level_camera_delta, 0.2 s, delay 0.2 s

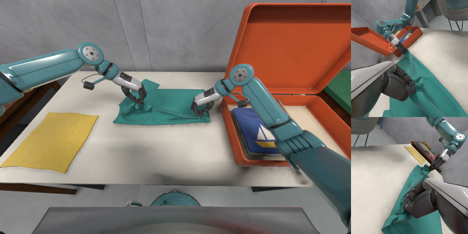R 115 428 327, 1 100 0, -100 1 4, 0, tips 16 44 122, 22 57 125, 4 55 123. L -171 388 366, 0 100 0, -100 0 -3, 0, tips 17 -44 122, 21 -57 125, 5 -52 122. Base. Head 0 54. Camera 491, 0 81 58, 100 0 0

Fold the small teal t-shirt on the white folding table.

R500511516500500500500t505533480i497474487m501490495 L500525532501500500500t505468481i499526487m500508496 B500500500 E499500
